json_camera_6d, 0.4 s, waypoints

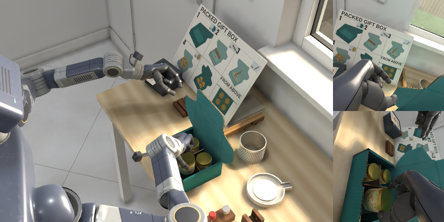R 65 156 1490, 43 62 65, 4 -74 68, 32, tips 15 15 124, 15 78 125, 6 45 63, -10 42 56, -22 42 51. L 33 -79 1570, 68 73 10, -57 61 -55, 16, tips 15 -25 124, 15 -68 125, 7 -44 74, -10 -40 66, -22 -39 60. Base. Camera 2104, -1 -68 -74
{"right": {"position": [0.065, 0.156, 1.490], "rotation": [-0.901, 0.269, 0.341, 0.035, -0.737, 0.675], "gripper": 0.032, "thumb": [0.015, 0.015, 0.124], "index": [0.015, 0.078, 0.125], "middle": [0.006, 0.045, 0.063], "ring": [-0.010, 0.042, 0.056], "little": [-0.022, 0.042, 0.051]}, "left": {"position": [0.033, -0.079, 1.570], "rotation": [0.460, -0.320, -0.828, -0.572, 0.607, -0.552], "gripper": 0.016, "thumb": [0.015, -0.025, 0.124], "index": [0.015, -0.068, 0.125], "middle": [0.007, -0.044, 0.074], "ring": [-0.010, -0.040, 0.066], "little": [-0.022, -0.039, 0.060]}, "base": [0.000, 0.000, 0.000]}

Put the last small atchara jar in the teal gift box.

{"right": {"position": [0.066, 0.186, 1.522], "rotation": [-0.900, 0.271, 0.341, 0.034, -0.737, 0.675], "gripper": 0.017, "thumb": [0.016, 0.033, 0.121], "index": [0.017, 0.061, 0.122], "middle": [0.007, 0.044, 0.063], "ring": [-0.010, 0.042, 0.056], "little": [-0.021, 0.041, 0.051]}, "left": {"position": [0.032, -0.080, 1.570], "rotation": [0.461, -0.319, -0.828, -0.572, 0.606, -0.552], "gripper": 0.016, "thumb": [0.015, -0.026, 0.125], "index": [0.015, -0.068, 0.125], "middle": [0.007, -0.044, 0.074], "ring": [-0.010, -0.040, 0.065], "little": [-0.021, -0.039, 0.059]}, "base": [0.000, 0.000, 0.000]}
